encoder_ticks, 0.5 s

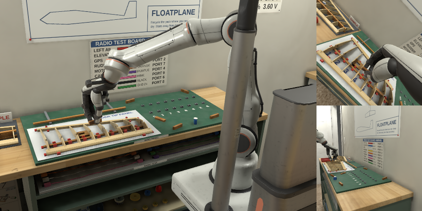R joints -47 2 115 -46 41 46, 482 372 100, 2 0 -100, 97 25 1, 6, tips 22 53 177, 34 82 178, 8 79 178, -14 59 84, -31 57 76. Torso joints 427. Camera -654 720 669, 80 -45 -40, -47 -88 4
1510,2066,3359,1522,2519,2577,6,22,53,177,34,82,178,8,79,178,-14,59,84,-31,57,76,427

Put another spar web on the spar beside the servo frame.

1432,2164,3278,1406,2626,2758,0,22,59,175,34,80,178,9,76,177,-14,59,83,-30,57,77,427
